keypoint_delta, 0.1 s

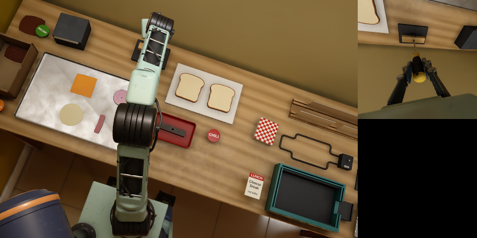R 31 1101 625, -4 89 46, -100 0 -9, 32. Base. Camera 1327, 11 96 25, 99 -11 0

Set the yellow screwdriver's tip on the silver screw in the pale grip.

R491504501483502492547502503 B500500500
